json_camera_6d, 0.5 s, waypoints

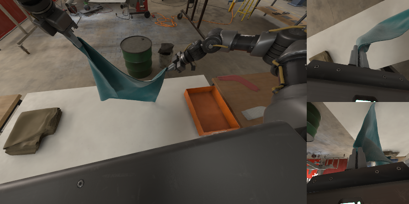R 96 -212 672, -61 23 76, -8 94 -34, 3. L -295 -227 393, -1 20 98, 88 46 -9, 3. Base. Head -12 58. Camera 777, 0 -53 -85
{"right": {"position": [0.096, -0.212, 0.672], "rotation": [0.790, 0.268, 0.552, -0.077, 0.936, -0.344], "gripper": 0.003}, "left": {"position": [-0.295, -0.227, 0.393], "rotation": [0.468, -0.865, 0.179, 0.884, 0.460, -0.089], "gripper": 0.003}, "base": [0.000, 0.000, 0.000], "head": [-0.209, 1.011]}

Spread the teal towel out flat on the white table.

{"right": {"position": [0.113, -0.238, 0.634], "rotation": [0.867, 0.141, 0.477, -0.005, 0.962, -0.275], "gripper": 0.000}, "left": {"position": [-0.327, -0.224, 0.423], "rotation": [0.750, -0.650, 0.124, 0.661, 0.741, -0.117], "gripper": 0.000}, "base": [0.000, 0.000, 0.000], "head": [-0.207, 1.011]}
